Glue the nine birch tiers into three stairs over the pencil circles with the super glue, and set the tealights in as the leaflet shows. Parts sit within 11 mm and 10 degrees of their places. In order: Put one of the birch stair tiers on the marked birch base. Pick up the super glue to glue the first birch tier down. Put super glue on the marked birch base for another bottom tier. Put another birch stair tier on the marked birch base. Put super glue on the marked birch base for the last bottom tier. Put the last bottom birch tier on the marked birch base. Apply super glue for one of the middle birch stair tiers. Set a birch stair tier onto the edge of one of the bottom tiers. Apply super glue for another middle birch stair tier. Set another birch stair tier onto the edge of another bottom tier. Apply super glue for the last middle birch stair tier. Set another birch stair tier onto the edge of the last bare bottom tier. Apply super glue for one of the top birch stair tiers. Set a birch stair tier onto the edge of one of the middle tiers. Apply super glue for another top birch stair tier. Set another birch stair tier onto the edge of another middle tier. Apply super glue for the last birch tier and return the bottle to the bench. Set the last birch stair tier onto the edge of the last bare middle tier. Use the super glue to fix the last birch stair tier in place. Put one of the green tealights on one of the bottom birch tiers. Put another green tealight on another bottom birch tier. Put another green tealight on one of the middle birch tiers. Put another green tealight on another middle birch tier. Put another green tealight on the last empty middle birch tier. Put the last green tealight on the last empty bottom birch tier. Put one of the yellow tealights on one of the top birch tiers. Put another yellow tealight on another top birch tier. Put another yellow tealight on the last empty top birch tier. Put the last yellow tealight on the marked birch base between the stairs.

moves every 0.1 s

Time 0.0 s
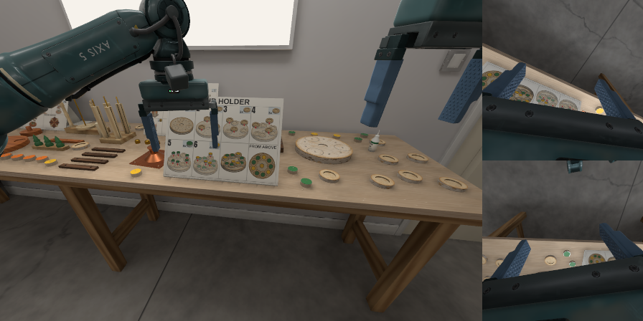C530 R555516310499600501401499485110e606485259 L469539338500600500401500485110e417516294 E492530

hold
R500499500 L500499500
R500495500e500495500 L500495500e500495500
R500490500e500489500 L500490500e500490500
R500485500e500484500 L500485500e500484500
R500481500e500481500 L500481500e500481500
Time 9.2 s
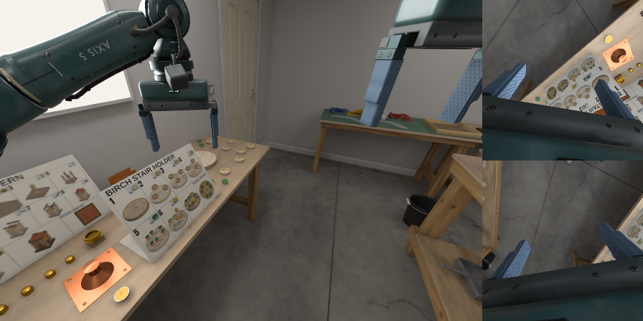C529 R555516310499600501401499485110e607485261 L469539338500600500401500485110e418516294 E492530

B496531470
B496530471
B496529472
B496527473
B496526475
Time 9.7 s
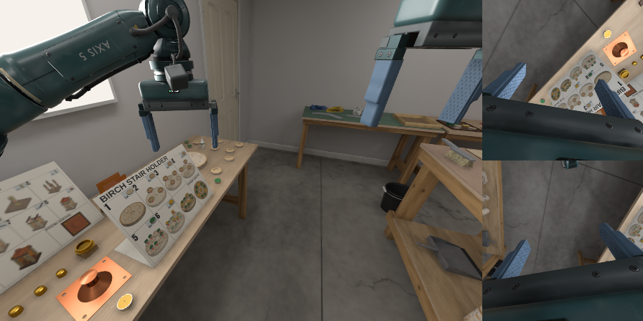C530 R555515310499600501401499485110e607485261 L469539338500600500401500485110e418516294 E492530

B497524477
B497523478
B497521479
B497520480
B498518482
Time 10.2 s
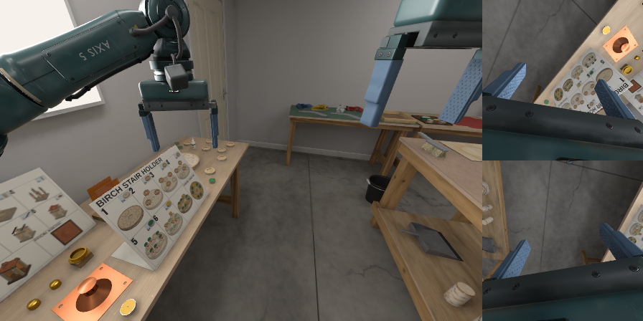C530 R555516310499600501401499485110e607485260 L469539338500600500401500485110e418516294 E492530

B498516484
B498515486
B498514487
B498512488
B498509490
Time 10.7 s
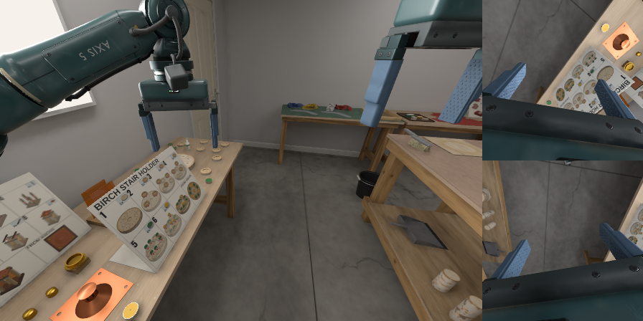C530 R555515310499600501401499485110e607485260 L469539338500600500401500485110e418516294 E492530

B499508492
B499506494
B499505496
B499503497
hold
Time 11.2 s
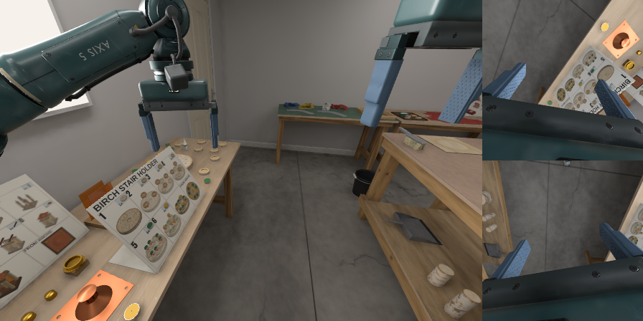C529 R555515310499600501401499485110e606485260 L469539338500600500401500485110e418516294 E492530

hold
hold
hold
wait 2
R501500500500501500500
R503500500501502501500
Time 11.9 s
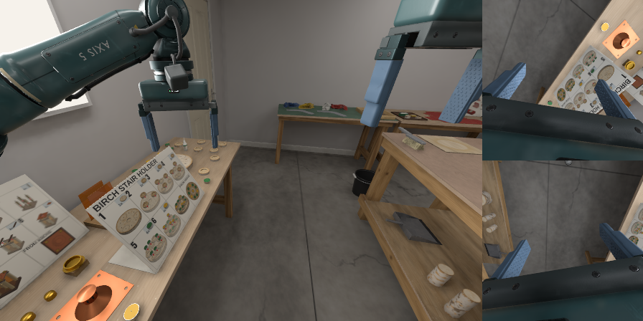C530 R556516310499600501401499486110e606485259 L469539338500600500401500485110e417516294 E492530

R506500501501505501500
R510500501501508502500
R514500501502510503500e508505490
R517500501503513504500e510506486
R519500501503515504500e512508486
